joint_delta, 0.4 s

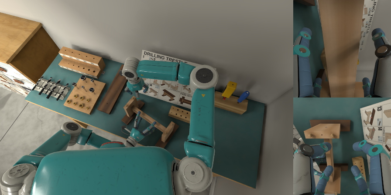R joints 91 37 -81 94 -84 83 -22, 451 -84 233, 0 0 -100, 10 -100 0, 57, tips 0 -35 123, 35 0 123, 0 35 123, -35 0 123. L joints 48 7 -107 94 -52 -76 -26, 334 -120 91, 79 -62 -2, 44 54 71, 126, tips 0 73 123, 74 0 123, 0 -74 123, -73 0 123. Torso joints 572. Base. Camera 28 -166 1025, 44 4 -90, -4 -100 -7

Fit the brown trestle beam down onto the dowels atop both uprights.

R499500500499500500499501t500500500i500500500m500500500r500500500 L498561472595480473463500t500499500i498500500m500501500r500500500 B500500500
